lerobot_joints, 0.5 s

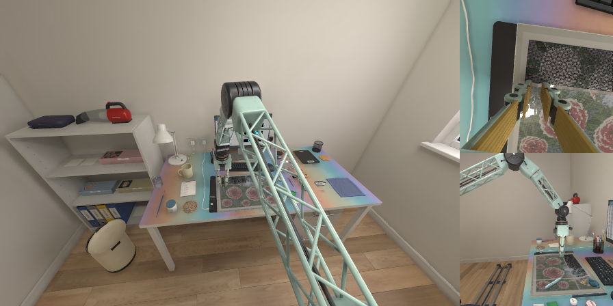R joints -11 61 83 0 38 11, 905 164 770, -3 0 -100, -1 -100 0, 21. Torso joints 156. Base. Camera 67 201 1605, 83 -9 -55, -10 -99 0
{"j1.pos": -10.6, "j2.pos": 60.8, "j3.pos": 83.2, "j4.pos": 0.2, "j5.pos": 37.9, "j6.pos": 10.7, "grip.pos": 12, "t1.pos": 155.9, "forward.pos": 0.0, "left.pos": 0.0, "turn_left.pos": 0.0}

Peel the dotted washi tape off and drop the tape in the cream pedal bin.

{"j1.pos": -10.3, "j2.pos": 61.1, "j3.pos": 83.0, "j4.pos": -0.2, "j5.pos": 38.3, "j6.pos": 11.0, "grip.pos": 6, "t1.pos": 155.8, "forward.pos": 0.0, "left.pos": 0.0, "turn_left.pos": 0.0}
